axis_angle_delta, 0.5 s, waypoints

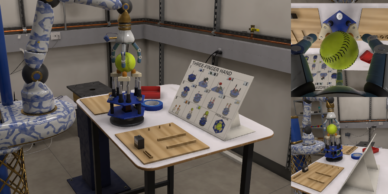R 461 -78 298, -1 0 -100, 50 86 -1, 124, tips 0 -70 146, 60 35 146, -60 35 146. Base. Camera -172 -1566 650, 42 85 -31, 89 -45 -1

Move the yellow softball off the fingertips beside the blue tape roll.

position: 0.0 0.0 0.0; rotation: 0.39 -0.62 0.68 0.4; gripper: 8.9; thumb: 0.0 1.4 0.0; index: -1.6 -0.9 0.0; middle: 1.6 -0.9 0.0
base: 0.0 0.0 0.0
